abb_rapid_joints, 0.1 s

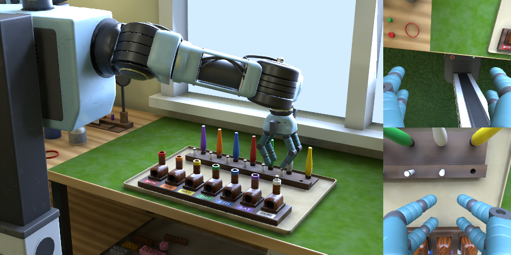R joints 56 65 -69 86 -103 80 -65, 482 -400 871, -1 0 -100, -10 -100 0, 27, tips 19 -22 131, 19 21 131, -19 21 131, -19 -21 131. L joints 94 62 -76 136 -76 101 -14, 324 181 1087, 0 0 -100, 0 -100 0, 112, tips 19 66 131, 19 -66 131, -19 -66 131, -19 66 131. Torso joints 738. Base. Camera -828 -816 1439, 84 43 -33, 46 -89 -1
T_ROB_R: MoveAbsJ [56.4,64.8,-69.3,85.6,-102.8,79.5,-64.9], vmax, fine, tool0;
T_ROB_R: g_MoveTo 26.7;
T_ROB_R: Set_thumb [18.6,-21.6,131.3];
T_ROB_R: Set_index [18.6,21.3,131.3];
T_ROB_R: Set_middle [-18.6,21.4,130.9];
T_ROB_R: Set_ring [-18.6,-21.2,131.1];
T_ROB_L: MoveAbsJ [94.3,61.5,-76.0,136.4,-75.6,100.7,-13.6], vmax, fine, tool0;
T_ROB_L: g_MoveTo 111.7;
T_ROB_L: Set_thumb [18.6,66.1,131.0];
T_ROB_L: Set_index [18.6,-66.1,131.1];
T_ROB_L: Set_middle [-18.6,-66.1,131.1];
T_ROB_L: Set_ring [-18.6,66.1,131.0];
Set_torso [738.2];
Set_base [0.0,0.0,0.0];

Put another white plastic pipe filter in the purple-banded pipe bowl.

T_ROB_R: MoveAbsJ [56.9,58.0,-70.0,76.8,-105.0,77.9,-67.1], vmax, fine, tool0;
T_ROB_R: g_MoveTo 26.8;
T_ROB_R: Set_thumb [18.6,-21.6,131.2];
T_ROB_R: Set_index [18.6,21.2,131.2];
T_ROB_R: Set_middle [-18.6,21.2,131.0];
T_ROB_R: Set_ring [-18.6,-21.1,131.0];
T_ROB_L: MoveAbsJ [94.3,61.6,-75.9,136.4,-75.5,100.7,-13.5], vmax, fine, tool0;
